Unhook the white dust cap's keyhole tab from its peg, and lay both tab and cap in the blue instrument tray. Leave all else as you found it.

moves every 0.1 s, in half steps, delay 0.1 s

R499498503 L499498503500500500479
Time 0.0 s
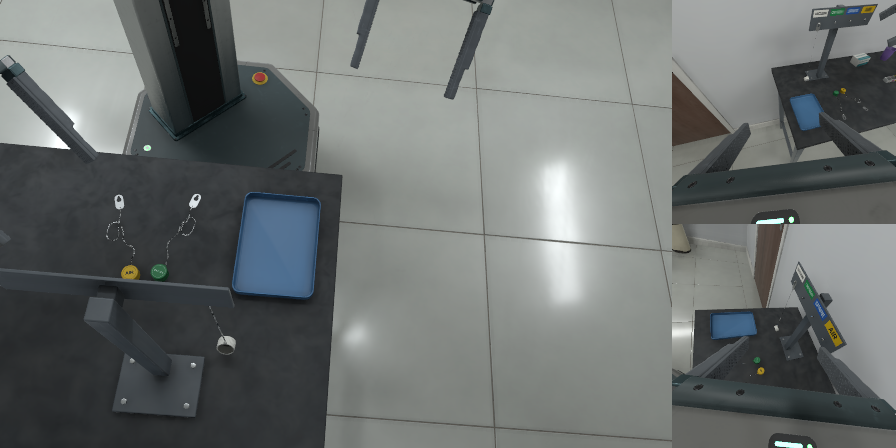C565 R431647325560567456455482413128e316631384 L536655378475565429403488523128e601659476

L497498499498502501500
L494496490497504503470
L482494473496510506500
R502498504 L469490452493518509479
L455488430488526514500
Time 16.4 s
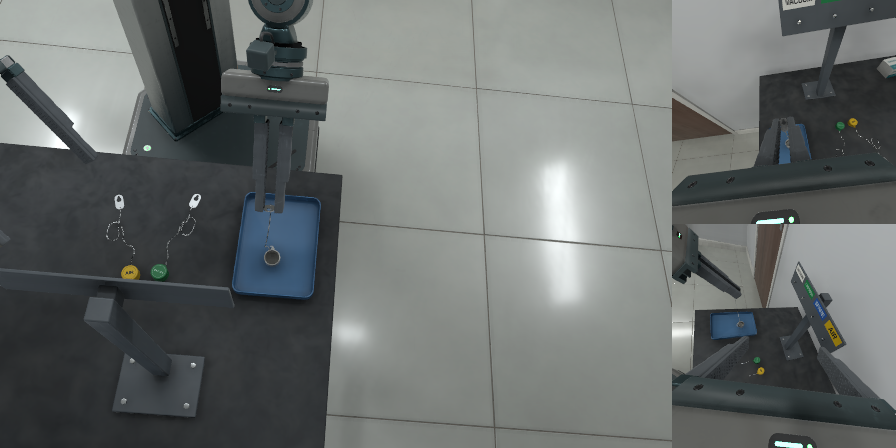C565 R431647325560567456455482413128e316631383 L492676336496573431400500506014e540575434

L509640533509500501500
L509638533509500501500
L511630537509500501500
L513614542508500499500
L514590544
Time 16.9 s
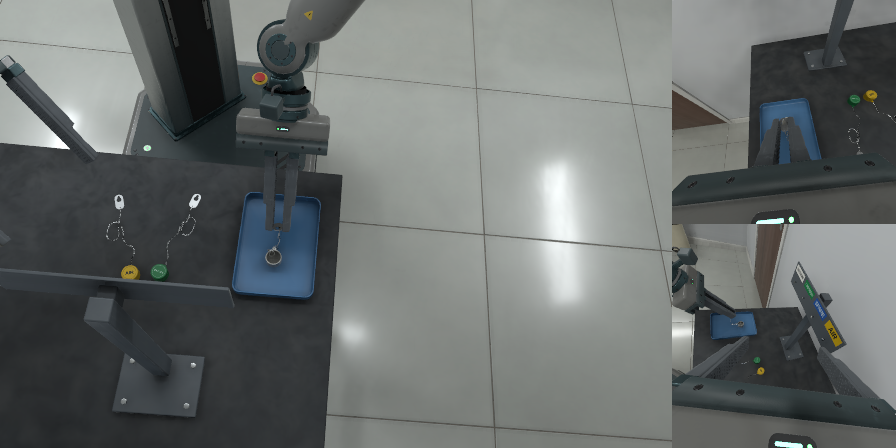C565 R431647325560567456455482413128e316631383 L494702342496577436400500506014e547594425

L513568542506500498500
L511546537
L510532528
L507522521503500501500
L507514517
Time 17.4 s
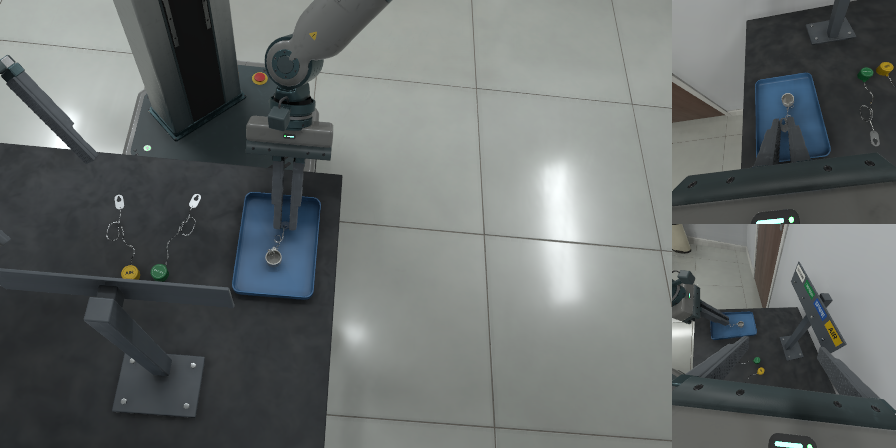C565 R431647325560567456455482413128e316631383 L497713348497578438400501506014e551601423

L503510512
L502506510
hold
hold
hold
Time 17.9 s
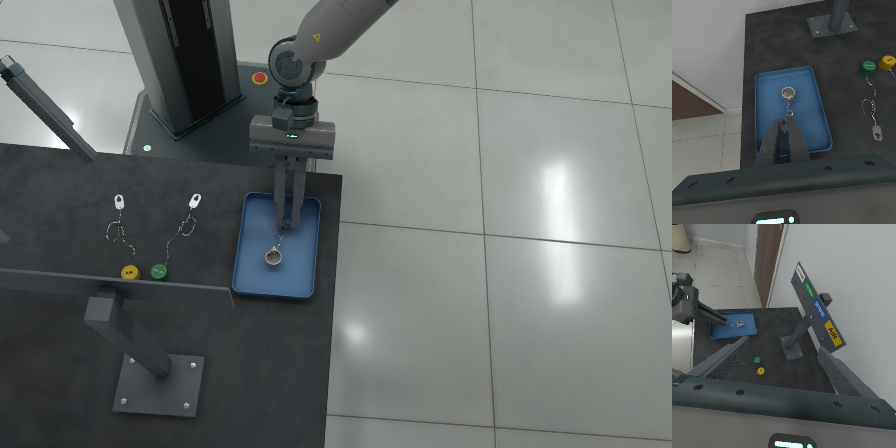C565 R431647325560567456455482413128e316631383 L497714350496579438400500506014e552603424

hold
L501498502500500500518
hold
L501498502
hold
hold
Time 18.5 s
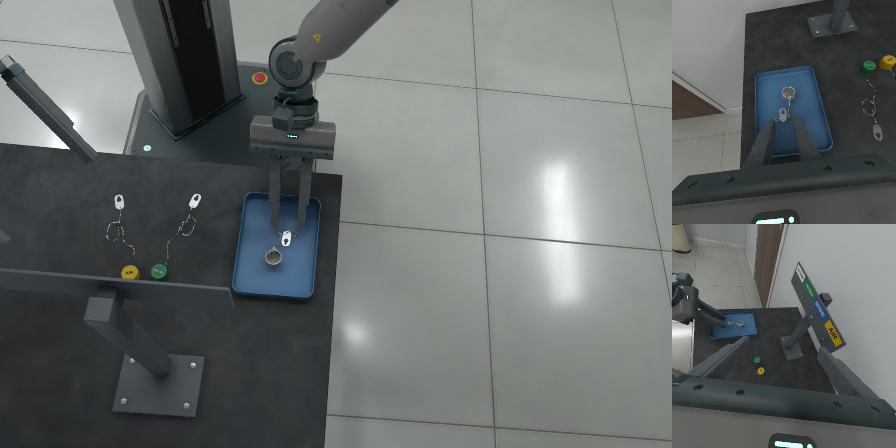C565 R431647325560567456455482413128e316631383 L497714350496579438400500506032e552603424

L500490504
L499482509
L500464515
L500448522500500500513
L501426528
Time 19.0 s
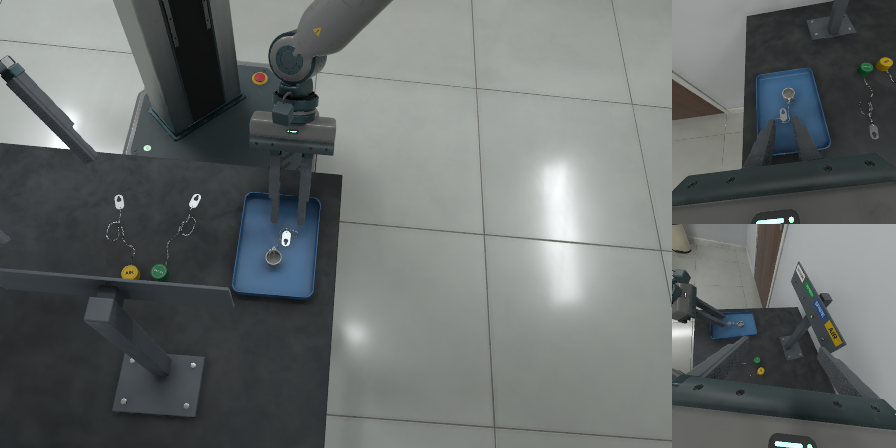C565 R431647325560567456455482413128e316631383 L497710351496579438400500506040e552599425

L502410532500500500517
L501404534
L501406534500500500507
L500420530
L501438523
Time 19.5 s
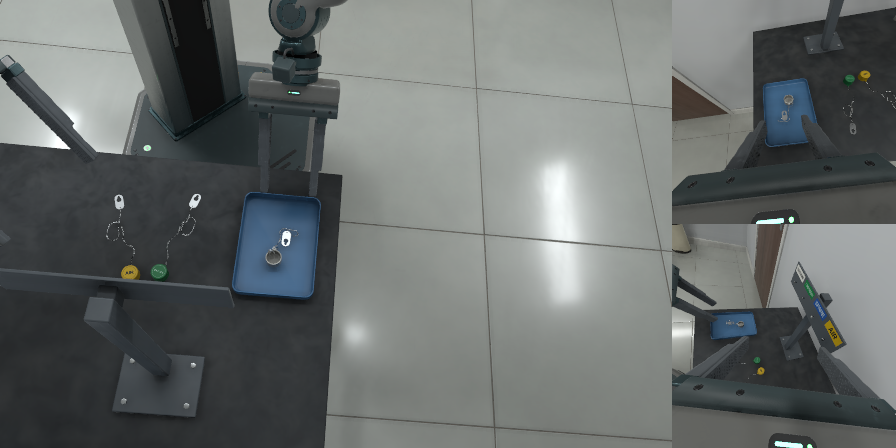C565 R431647325560567456455482413128e316631383 L497693357496579438400500506064e551582435

L502462514
L499480509
hold
hold
hold
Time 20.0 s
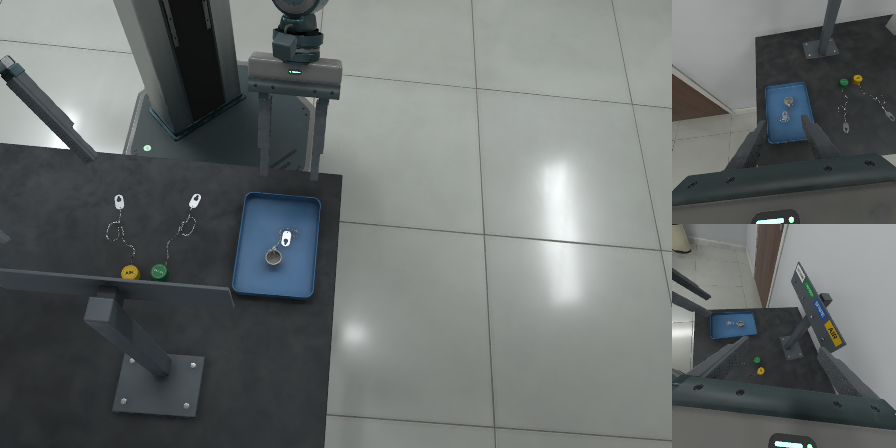C565 R431647325560567456455482413128e316631383 L498689359496579438400500506064e550577438

hold
hold
hold
hold
hold
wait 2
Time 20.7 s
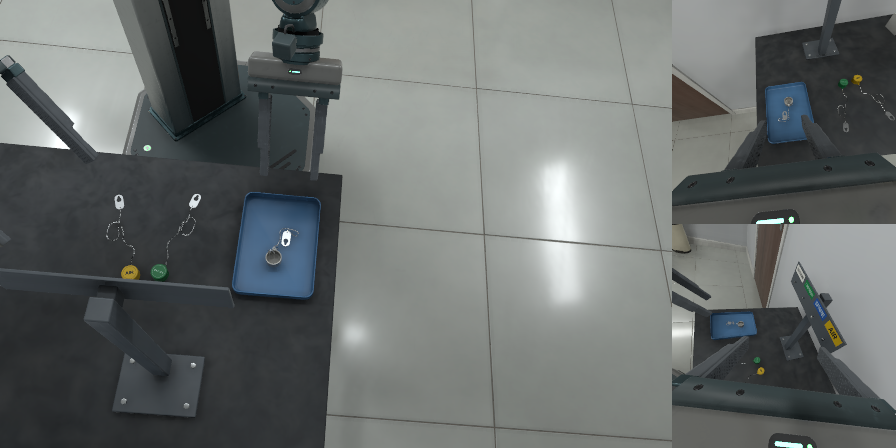C565 R431647325560567456455482413128e316631383 L498689359496579438400500506064e550577438

hold
hold
hold
hold
hold
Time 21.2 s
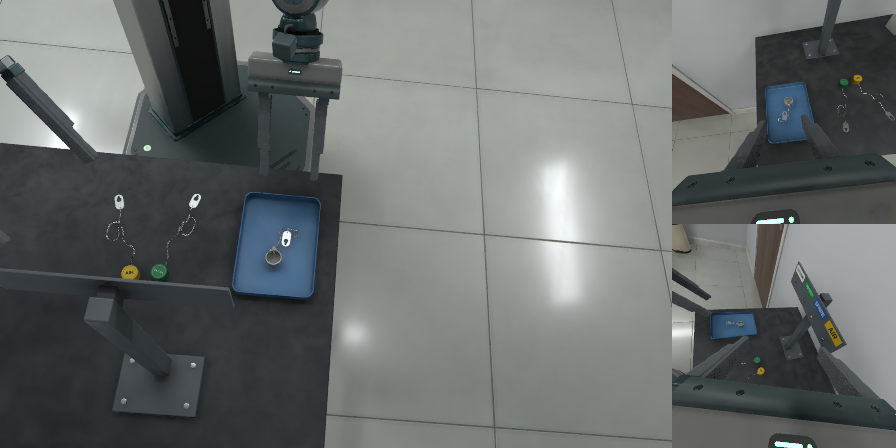C565 R431647325560567456455482413128e316631383 L498689359496579438400500506064e550577438

hold
hold
hold
hold
hold
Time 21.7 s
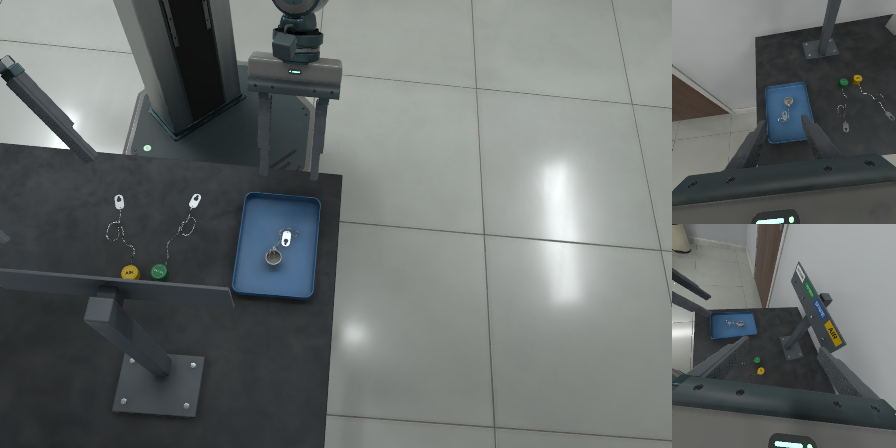C565 R431647325560567456455482413128e316631383 L498689359496579438400500506064e550577438

hold
hold
hold
hold
hold
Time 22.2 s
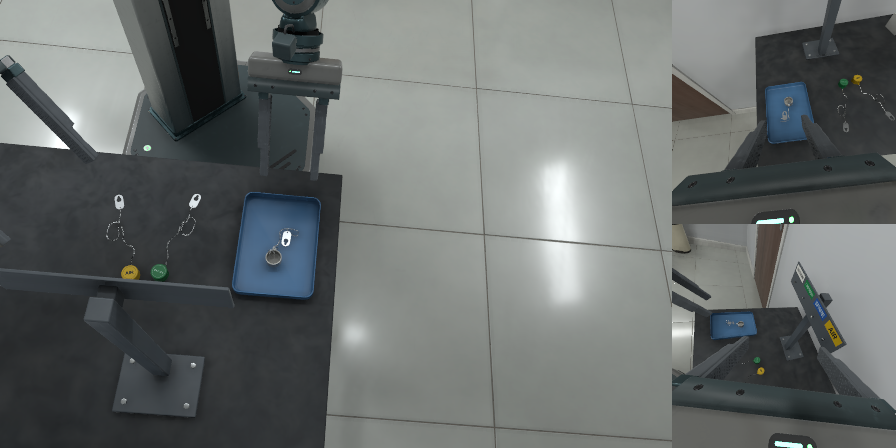C565 R431647325560567456455482413128e316631383 L498689359496579438400500506064e550577438

hold
hold
hold
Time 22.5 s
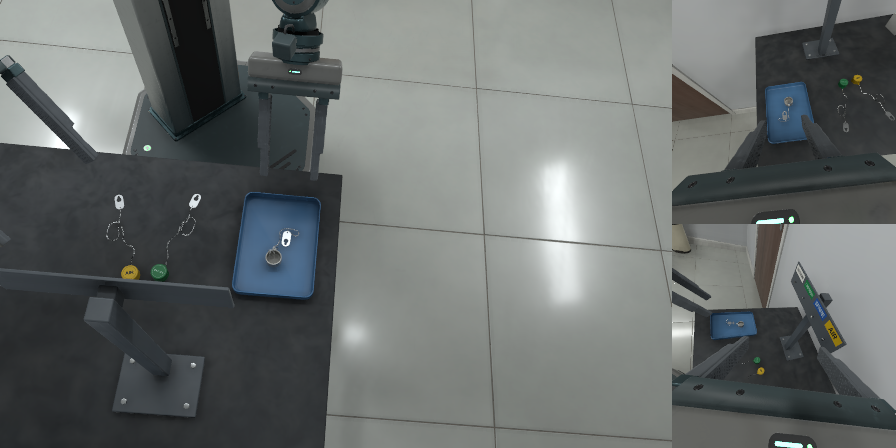C565 R431647325560567456455482413128e316631383 L498689359496579438400500506064e550577438

hold
hold
hold
hold
hold
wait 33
done
